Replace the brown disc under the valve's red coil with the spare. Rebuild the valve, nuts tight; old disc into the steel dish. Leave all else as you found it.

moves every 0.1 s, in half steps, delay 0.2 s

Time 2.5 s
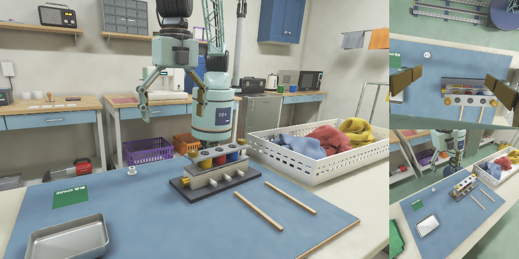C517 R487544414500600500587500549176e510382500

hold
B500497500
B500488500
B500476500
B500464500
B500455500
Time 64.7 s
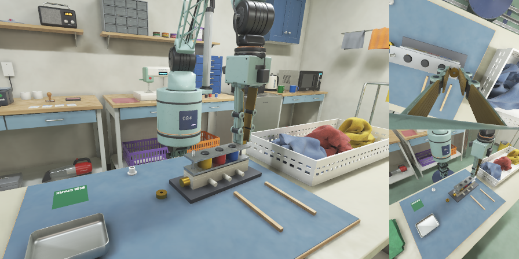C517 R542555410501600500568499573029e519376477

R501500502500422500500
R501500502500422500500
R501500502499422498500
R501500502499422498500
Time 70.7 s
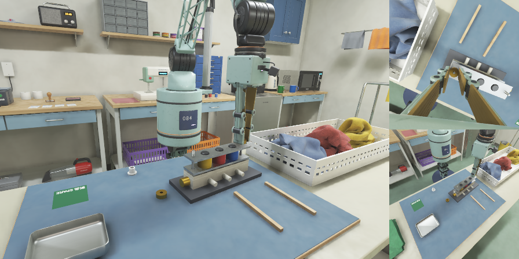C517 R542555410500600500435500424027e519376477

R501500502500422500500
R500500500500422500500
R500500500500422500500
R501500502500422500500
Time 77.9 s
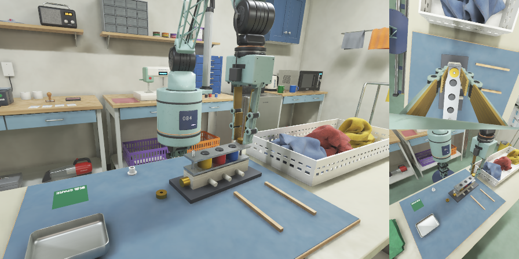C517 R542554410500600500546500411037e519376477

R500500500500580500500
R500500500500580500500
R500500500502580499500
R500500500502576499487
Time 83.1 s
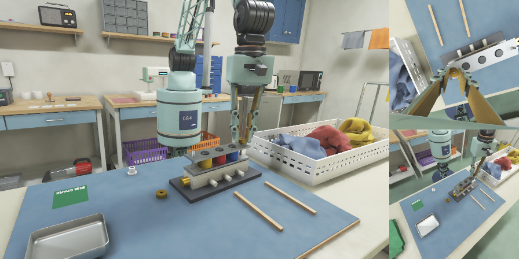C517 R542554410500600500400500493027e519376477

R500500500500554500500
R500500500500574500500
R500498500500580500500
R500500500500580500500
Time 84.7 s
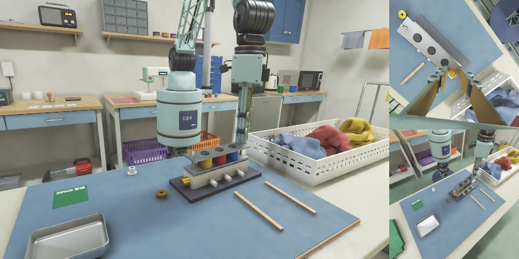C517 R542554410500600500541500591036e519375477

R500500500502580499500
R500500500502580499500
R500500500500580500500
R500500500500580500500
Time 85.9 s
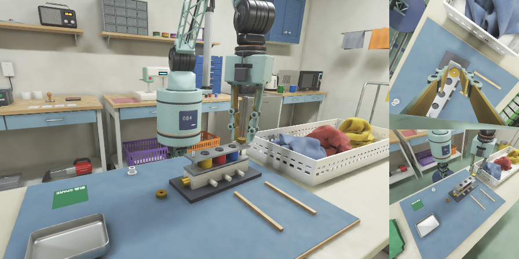C517 R542554410500600500571500430036e519375477

R500502500500578500500
R500500500500580500500
R500500500500580500500
R500500500500580500500
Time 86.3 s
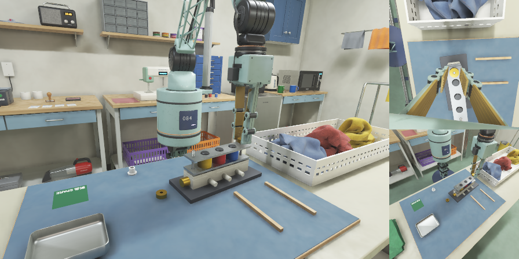C517 R542554410500600500525500403036e519375477

R500500500500580500500
R500500500500580500500
R500500500500564500488
R500500500500536500500
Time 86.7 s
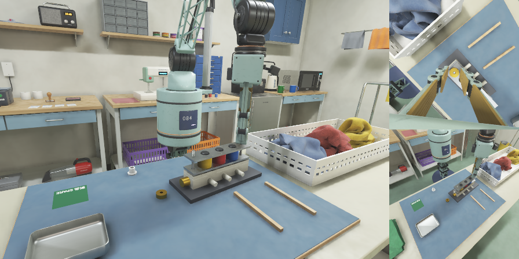C517 R542554410500600500464500407036e519375477

R500500500500514500500
R500500500500506500500
R500500500500488500500
R500498500500454500500
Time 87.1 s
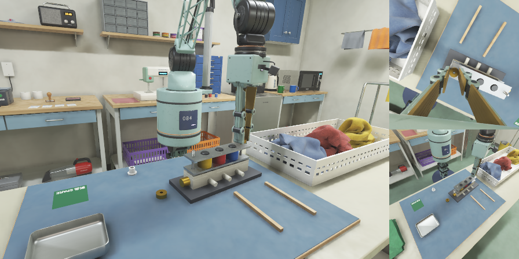C517 R542554410500600500435500424027e519376477

R500498500500430500500
R501498502500420500500
R501498502500420500500
R501498502500422500500
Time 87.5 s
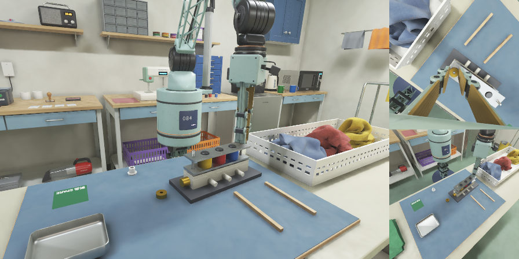C517 R542554410500600500468500405027e519376477

R500498500500422500500
R501498502500420500500
R501498502500420500500
R501498502500422500500
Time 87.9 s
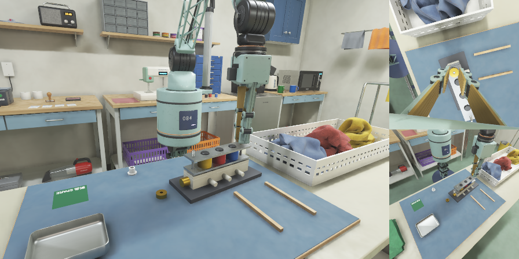C517 R542554410500600500520500402027e519376477

R501498502502422499500
R501498502502420499500
R501498502499422498500
R501498502499422498500
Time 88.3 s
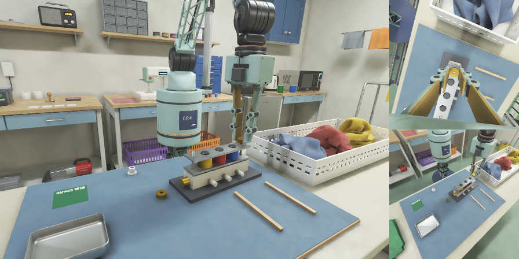C517 R542554410500600500573500432027e519376477

R501498502500420500500
R501498502501420502500
R501496502500422500500
R500496503500422500500
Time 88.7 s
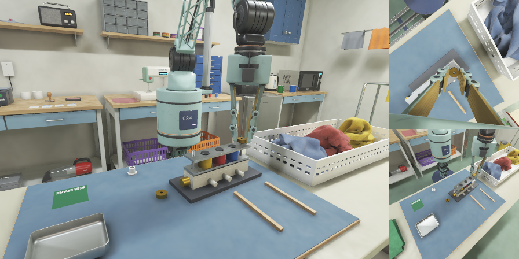C517 R542554410501600500599499486027e519375477

R500496503500422500500
R500496503500422500500
R500496503500420500500
R500496503500420500500
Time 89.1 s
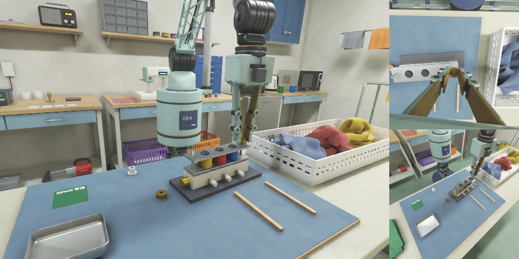C517 R542554410500600500589500545027e519375477

R500496503500422500500
R498496501500422500500
R498496501500422500500
R500498500500422500500
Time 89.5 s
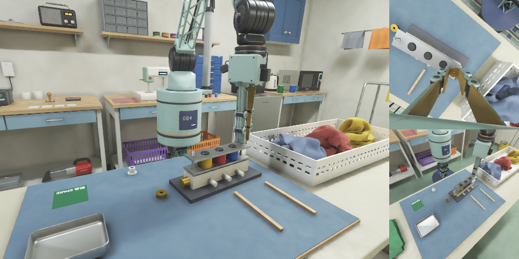C517 R542554410500600500547500588027e519375477

R500500500500420500500
R500500500500420500500
R500498500500422500500
R500498500500422500500
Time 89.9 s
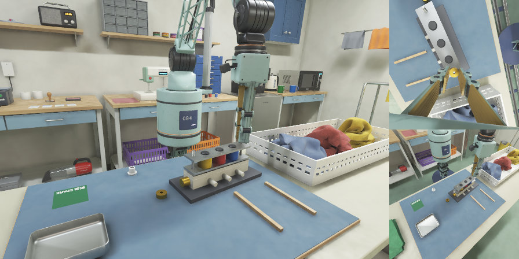C517 R542554410500600500481500598027e519375477

R500500500500422500500
R500500500500422500500
R500500500500428500500
R500498500500456500500
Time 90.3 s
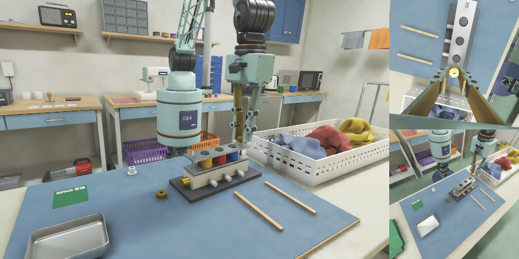C517 R542553410500600500428500569027e519375477

R500500500500486500500
hold
hold
R500484500499496498500
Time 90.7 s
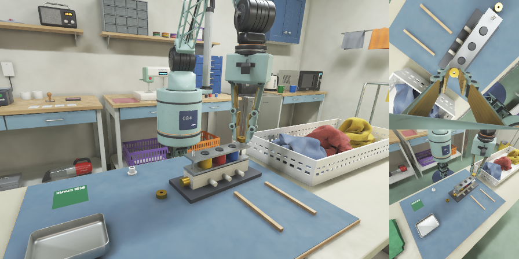C517 R542553410500600501412500547027e519375477

R500468503499492498500
R492462512500490500500
R487468522501486502500
R475480545500482500500
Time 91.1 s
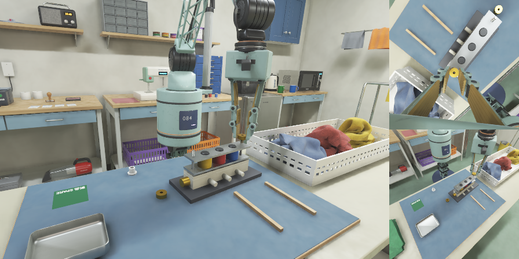C517 R542549411501600500410501544027e517372481

R464496565500480500500
R456506577500480500500
R456512580503478500500
R465526567503478500500
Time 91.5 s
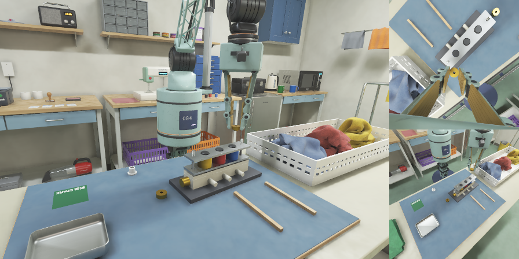C517 R537546419501600499405501533027e514366486

R477548544504478502500
R489574520504478502500
R495592507503478503500
R500598500501478502500
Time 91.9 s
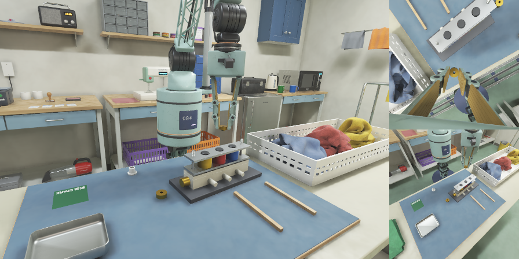C517 R529552433501600499401501516027e511364488

R501590502500478500500
R500566503500484500500
R501546502500490500500
R502530499
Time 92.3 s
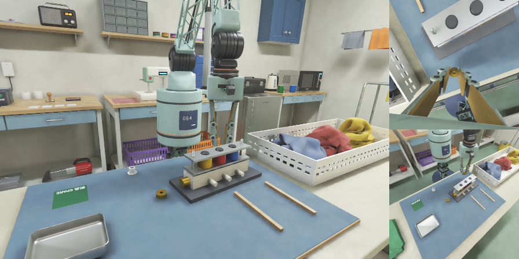C517 R529572434501600501400501499027e516378474

R500522500497500500518
R500512500
hold
hold
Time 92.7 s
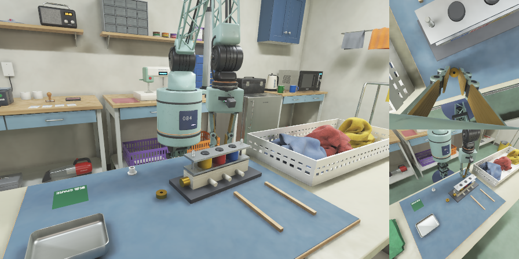C517 R529581434500600501400500495027e518384468

hold
hold
R500482500500506500500
R500462500500516500525
